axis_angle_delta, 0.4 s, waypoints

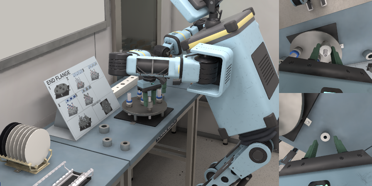R 447 -210 63, -1 1 -100, 78 -63 -1, 53. L 393 55 93, -1 0 -100, 47 88 0, 34. Base. Camera -411 1769 908, 42 -83 -37, -90 -45 -1

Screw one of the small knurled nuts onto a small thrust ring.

left position: -0.1 0.0 -0.9; rotation: -0.40 -0.90 0.18 0.1; gripper: 2.5
base: 0.0 0.0 0.0
